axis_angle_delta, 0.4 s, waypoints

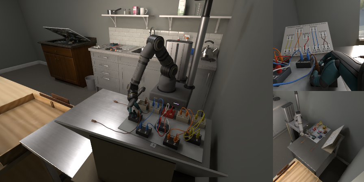R 500 -29 134, 32 77 -55, 95 -25 20, 12, tips 16 23 90, 14 57 91, 5 38 59. Base. Camera 1027 227 621, -78 -40 -49, -47 89 1

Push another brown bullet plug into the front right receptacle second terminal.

position: -0.4 -0.9 1.4; gripper: 1.1; thumb: -0.2 0.0 0.0; index: 0.0 0.0 0.0; middle: 0.0 -0.1 0.3
base: 0.0 0.0 0.0
